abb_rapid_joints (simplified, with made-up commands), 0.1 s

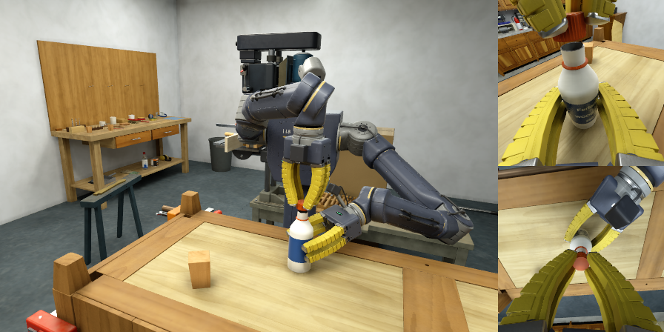R joints 108 -16 -99 29 -112 123 -161, 698 131 1226, 0 0 -100, 28 96 0, 14. L joints 51 43 -46 109 -132 47 -6, 702 126 1117, 65 -69 -31, -73 -69 0, 51. Camera 1377 244 1502, -90 -33 -27, -35 94 2
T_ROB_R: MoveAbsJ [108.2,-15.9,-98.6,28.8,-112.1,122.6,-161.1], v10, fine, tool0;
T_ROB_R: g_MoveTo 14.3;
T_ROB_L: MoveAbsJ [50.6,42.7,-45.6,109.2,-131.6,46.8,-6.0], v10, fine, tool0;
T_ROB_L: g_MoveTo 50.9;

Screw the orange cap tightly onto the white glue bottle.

T_ROB_R: MoveAbsJ [108.1,-15.9,-98.6,28.8,-112.1,122.6,-161.0], v10, fine, tool0;
T_ROB_R: g_MoveTo 3.2;
T_ROB_L: g_MoveTo 40.1;
